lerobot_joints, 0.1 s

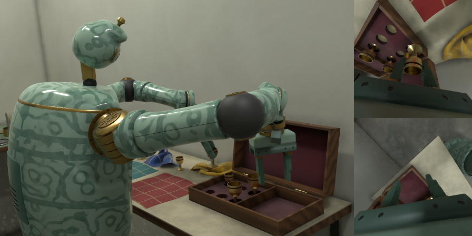R joints 128 63 -116 112 131 -102 6, 465 -327 173, 1 -2 -100, -95 32 -2, 60. L joints 104 36 -97 111 96 -75 59, 525 74 136, 32 -28 -91, 66 75 0, 37. Torso joints 263. Base. Camera -231 -1178 586, 44 87 -21, 88 -46 -8
{"right_j1.pos": 128.2, "right_j2.pos": 62.9, "right_j3.pos": -116.3, "right_j4.pos": 111.9, "right_j5.pos": 130.8, "right_j6.pos": -101.7, "right_j7.pos": 6.2, "right_grip.pos": 55, "left_j1.pos": 104.3, "left_j2.pos": 36.0, "left_j3.pos": -97.4, "left_j4.pos": 111.3, "left_j5.pos": 96.4, "left_j6.pos": -75.0, "left_j7.pos": 58.7, "left_grip.pos": 34, "t1.pos": 263.0, "forward.pos": 0.0, "left.pos": 0.0, "turn_left.pos": 0.0}

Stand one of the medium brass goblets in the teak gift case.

{"right_j1.pos": 128.2, "right_j2.pos": 63.0, "right_j3.pos": -116.3, "right_j4.pos": 112.0, "right_j5.pos": 130.8, "right_j6.pos": -101.7, "right_j7.pos": 6.1, "right_grip.pos": 55, "left_j1.pos": 103.4, "left_j2.pos": 28.7, "left_j3.pos": -96.3, "left_j4.pos": 103.8, "left_j5.pos": 97.8, "left_j6.pos": -74.7, "left_j7.pos": 55.2, "left_grip.pos": 30, "t1.pos": 263.0, "forward.pos": 0.0, "left.pos": 0.1, "turn_left.pos": 0.0}
